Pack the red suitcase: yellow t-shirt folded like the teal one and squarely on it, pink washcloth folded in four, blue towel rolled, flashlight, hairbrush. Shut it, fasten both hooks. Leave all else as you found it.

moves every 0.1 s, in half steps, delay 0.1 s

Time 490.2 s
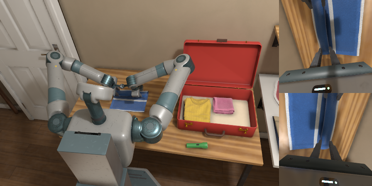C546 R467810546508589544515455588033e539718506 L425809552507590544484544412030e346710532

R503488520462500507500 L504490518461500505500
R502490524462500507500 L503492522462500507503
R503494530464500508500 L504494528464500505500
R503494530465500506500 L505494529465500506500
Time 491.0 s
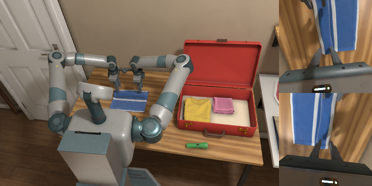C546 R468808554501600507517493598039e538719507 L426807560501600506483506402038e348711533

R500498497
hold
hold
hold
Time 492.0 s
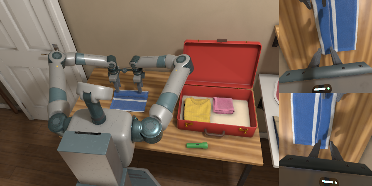C546 R468808554501600506517494598039e538720507 L426807560500600505483505402038e349712533

R503518522461500508500 L503518525461500505503e557552521
R501520516468500506500 L504520515466500505500
R501520508474500505500 L503518510475500503500
R499524502480500503500 L500522503480500503500
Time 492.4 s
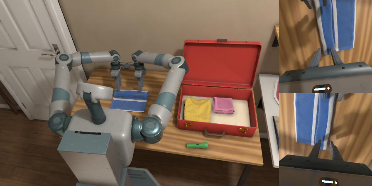C546 R469811558497599483517517597039e531726512 L427810565497598483483483403041e357720536

R500528500485500504500 L500528500485500504500
R500534497490500503500 L500536497490500503500
R500536497493500502500 L499538494493500502500
R501526496 L499528494
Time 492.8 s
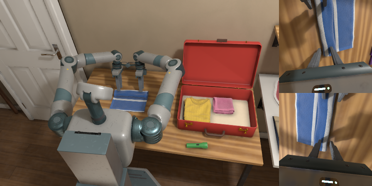C546 R468815559495596473516528595039e527732514 L427815565495596473483472405041e362726538

hold
L498502499
R500500497
hold
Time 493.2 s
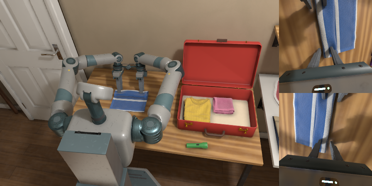C546 R468819558494596471516529594039e527735514 L427819565494596471483471406041e363729538

hold
hold
hold
R500502497 L501504496
R501506496 L499508494
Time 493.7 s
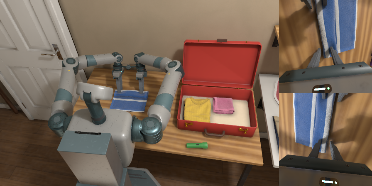C546 R468819558494596471516529594039e527735514 L427819565494596471483471406041e363729538

R499508494 L499514494
L498514493
R498504496 L498514493
R500504497 L499508494
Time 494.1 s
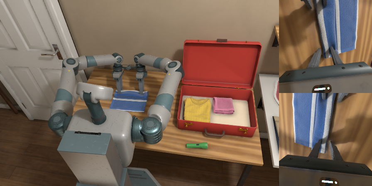C546 R468820558494596472516529594039e527735514 L427820564495596471484471406041e363730538

L498504496
L500502497
hold
R500500497
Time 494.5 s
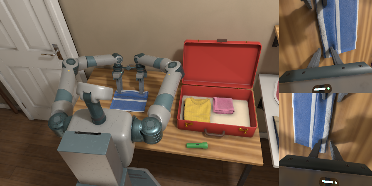C546 R468820558494596471516529594039e527736514 L427820564495596471484471406041e362730538

hold
hold
R500500497500500500494 L499502494500500500491
R499500494 L499502492
R499500492501500498491 L497502490500500500492
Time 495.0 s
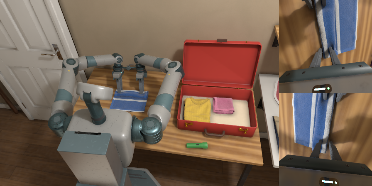C546 R468820558494596471516529594033e527736514 L427820564494595471484470406032e363731538

R498502489 L497502490
R498502489501500498492 L497502490502500501492
R498500489500500500500 L498502489
R500500490500500500491 L497502488502500501492
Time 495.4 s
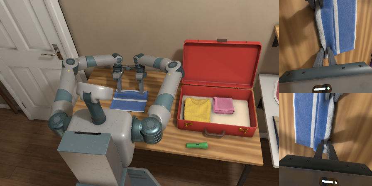C546 R468820557495596472517529594018e527735514 L427820563494595471484470406017e362730538

R498500489 L497502488
R498502489500500500495 L496504489500500500495
R498502489500500500495 L496502489500500500495
R499502492 L494502491
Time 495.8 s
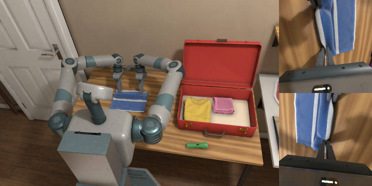C546 R468819555495596472516529594007e528735514 L427820562494596471484471406008e361729538

hold
L496502495
hold
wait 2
R499488494515500496500 L496488495515500496500
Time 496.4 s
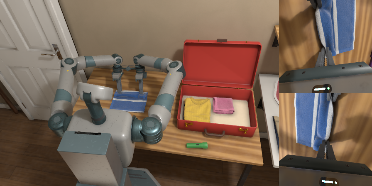C546 R468819555495596472517529594007e528735514 L426819561495596471484471406008e360729538

R500474493532498494500 L496476495531500496500
R500464490543498493500 L496466492543500493500
R501462488546498492500 L497464488546498492500
R500468487543500493500 L496468485544500491500e457438480
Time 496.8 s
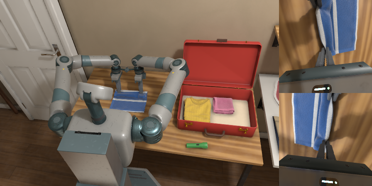C546 R468816554498599488517512598007e533730511 L426816560497599487483487402007e355724537

R498476483542500494500 L496474482542500491500e465444481
R497480475539500495500e523456480 L497478475540500493500
R497484468538500493500 L494482468538500493500
R498486463538500493500 L495486464536500495500
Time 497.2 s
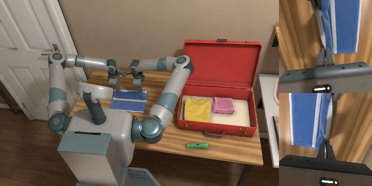C546 R467812551502599512517488598006e539722507 L426812557502599512483512402007e348714533

R497490460538500493500 L495490461536500495500
R496494462538500493500 L493496462538500493500
R496500462538500493500 L493500462539500495500
R495504464538500493500 L493502462539500495500
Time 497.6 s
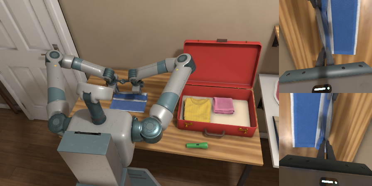C546 R467811545505594533516467593006e540717505 L425811551506594532484533407007e346709531

R496506462539500492500 L493504462539500495500
R498508463539500492500 L493508462539500495500
R496510462540500493500 L495510464540500493500
R496514462540500493500e446546535 L495514464542500494500e556556525
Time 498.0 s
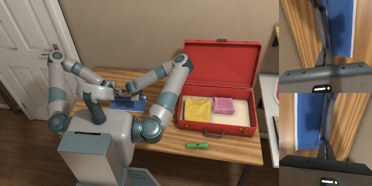C546 R466812539509584553514446583006e537719507 L424812545509585553485553417007e348711533

R496516462542500491490 L495518464542498494500e569570528
R495520464542500491500 L495520464540498493500e579582525
R497522465540502493500 L497518470532498494500
R497516475531502496500 L499512482521500496500
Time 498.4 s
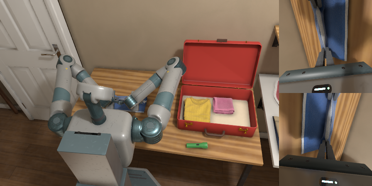C546 R465815533511569571511428569005e528727513 L423815539512570571488572431007e358722537

hold
L500500497504500501500
R500500497501500498500
hold
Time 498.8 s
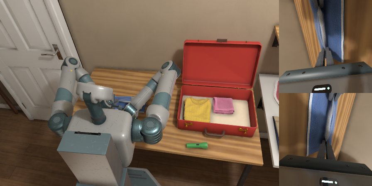C546 R465817531513562578511421561005e520736517 L423816538513565575489576436007e363728538

hold
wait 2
R500500493492500501500 L498502493496500502500
R500502490485500504500 L498506486490500503500
R500504487480500503500 L498508483488500503500
